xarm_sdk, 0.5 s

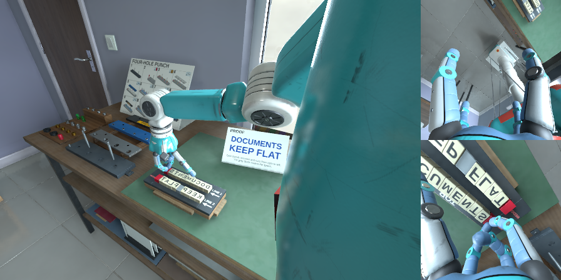R 478 -420 66, 2 0 -100, 100 -1 2, 73, tips 0 -104 100, 5 0 122, 0 -17 79, -6 0 122. L 346 -65 478, 0 0 -100, 0 -100 0, 126, tips 0 73 123, 73 0 123, 0 -73 123, -73 0 123. Base. Head -60 32. Camera 119 -76 467, 42 -73 -53, -87 -50 0
right.set_servo_cartesian([477.6, -420.2, 66.3, 179.1, 0.2, 89.3])
right.set_gripper_position(492)
right.move_thumb(0.0, -103.7, 100.5)
right.move_index(5.4, 0.0, 122.2)
right.move_middle(0.0, -17.4, 79.2)
right.move_ring(-5.5, 0.0, 122.1)
left.set_servo_cartesian([345.9, -65.3, 477.8, 179.9, 0.0, 0.0])
left.set_gripper_position(850)
left.move_thumb(0.0, 72.7, 123.1)
left.move_index(72.8, 0.0, 123.1)
left.move_middle(0.0, -72.8, 123.1)
left.move_ring(-72.8, 0.0, 123.1)
base.move(0.0, 0.0, 0.0)
head.move(-60.0, 32.1)

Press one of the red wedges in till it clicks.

right.set_servo_cartesian([475.1, -420.9, 89.2, 179.6, 0.2, 89.3])
right.set_gripper_position(491)
right.move_thumb(0.0, -104.3, 100.9)
right.move_index(7.6, 0.0, 123.7)
right.move_middle(0.0, -17.2, 79.7)
right.move_ring(-7.1, 0.0, 123.7)
left.set_servo_cartesian([348.3, -66.8, 477.3, 180.0, 0.1, 0.0])
base.move(-0.1, 0.0, 0.0)
